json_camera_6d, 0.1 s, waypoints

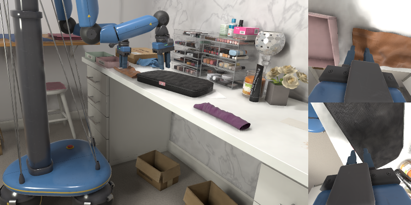R 52 -178 1343, 9 91 41, 84 -29 45, 25. L -193 -229 1711, -6 94 32, 52 31 -80, 30. Base. Camera 1126, 6 -94 -32
{"right": {"position": [0.052, -0.178, 1.343], "rotation": [-0.527, -0.302, 0.794, 0.845, -0.286, 0.452], "gripper": 0.025}, "left": {"position": [-0.193, -0.229, 1.711], "rotation": [0.854, -0.124, 0.506, 0.518, 0.305, -0.799], "gripper": 0.030}, "base": [0.000, 0.000, 0.000]}

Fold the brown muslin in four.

{"right": {"position": [0.052, -0.178, 1.343], "rotation": [-0.527, -0.302, 0.794, 0.845, -0.286, 0.452], "gripper": 0.025}, "left": {"position": [-0.193, -0.219, 1.713], "rotation": [0.855, -0.126, 0.503, 0.516, 0.306, -0.800], "gripper": 0.027}, "base": [0.000, 0.000, 0.000]}
